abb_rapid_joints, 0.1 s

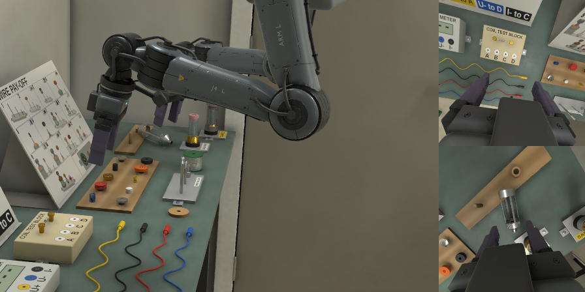R joints 1 4 26 88 -22 -75 13, 452 -432 83, 23 -7 -97, -29 -96 0, 60. L joints -25 6 -2 130 3 -94 16, 323 261 196, 19 5 -98, 25 -97 0, 94. Torso joints 561. Base. Camera -297 1542 641, 27 -92 -29, -95 -30 6
T_ROB_R: MoveAbsJ [0.9,4.1,26.2,87.5,-21.7,-75.3,12.6], vmax, fine, tool0;
T_ROB_R: g_MoveTo 59.6;
T_ROB_L: MoveAbsJ [-24.7,5.6,-2.3,130.3,3.4,-94.5,15.6], vmax, fine, tool0;
T_ROB_L: g_MoveTo 94.0;
Set_torso [561.2];
Set_base [0.0,0.0,0.0];

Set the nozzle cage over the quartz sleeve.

T_ROB_R: MoveAbsJ [0.8,4.2,26.1,87.2,-21.5,-75.0,12.7], vmax, fine, tool0;
